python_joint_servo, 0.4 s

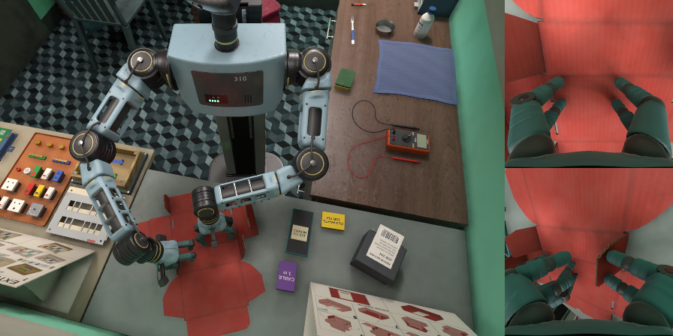R joints 69 36 -80 71 -81 75 -75, 536 -136 849, -10 42 -90, 22 -88 -43, 41, tips 19 -28 113, 19 29 113, -19 29 113, -19 -28 113. L joints 67 4 -87 79 -120 87 0, 455 -51 820, 13 3 -99, 24 -97 0, 69, tips 19 43 131, 19 -42 131, -19 -43 131, -19 44 131. Torso joints 686. Base. Camera 748 105 1834, -47 -4 -88, -3 100 -3
right.servo_j([1.211, 0.630, -1.393, 1.243, -1.406, 1.301, -1.303])
right.gripper.move(0.041)
right.move_thumb(0.019, -0.028, 0.113)
right.move_index(0.019, 0.029, 0.113)
right.move_middle(-0.019, 0.029, 0.113)
right.move_ring(-0.019, -0.028, 0.113)
left.servo_j([1.169, 0.074, -1.527, 1.387, -2.100, 1.511, -0.001])
left.gripper.move(0.069)
left.move_thumb(0.019, 0.043, 0.131)
left.move_index(0.019, -0.042, 0.131)
left.move_middle(-0.019, -0.043, 0.131)
left.move_ring(-0.019, 0.044, 0.131)
torso.move(0.686)
base.move(0.000, 0.000, 0.000)

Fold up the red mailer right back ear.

right.servo_j([1.124, 0.566, -1.368, 1.163, -1.351, 1.231, -1.377])
right.move_middle(-0.019, 0.028, 0.113)
right.move_ring(-0.019, -0.029, 0.113)
left.servo_j([1.158, 0.075, -1.540, 1.385, -2.116, 1.497, 0.008])
left.move_index(0.019, -0.043, 0.131)
left.move_middle(-0.019, -0.043, 0.132)
left.move_ring(-0.019, 0.042, 0.131)
